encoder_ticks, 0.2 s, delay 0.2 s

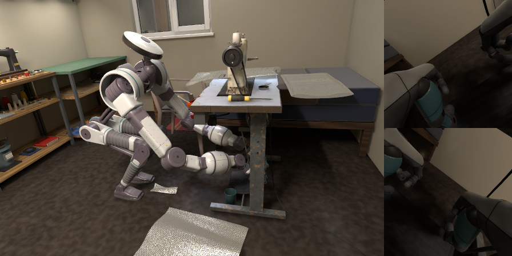R joints 84 11 -63 60 -1 -39 56, 927 53 99, 17 4 -99, 97 18 17, 0, tips 24 48 133, 28 65 135, 9 54 86. L joints 69 23 -31 68 8 -36 31, 925 243 96, 16 0 -99, -99 0 -16, 21, tips 23 -21 137, 27 -72 135, 8 -54 93. Torso joints 15. Base. Camera 953 -1390 1132, -28 88 -39, 96 27 -8
3003,2170,1335,2734,2041,1603,2685,0,24,48,133,28,65,135,9,54,86,2837,2307,1690,2826,2139,1635,2404,21,23,-21,137,27,-72,135,8,-54,93,15,0,0,2048

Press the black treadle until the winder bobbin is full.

3007,2162,1336,2714,2040,1616,2684,0,24,49,132,28,63,134,9,55,86,2843,2301,1689,2808,2137,1647,2402,12,24,-29,133,28,-64,133,8,-54,91,15,0,0,2048
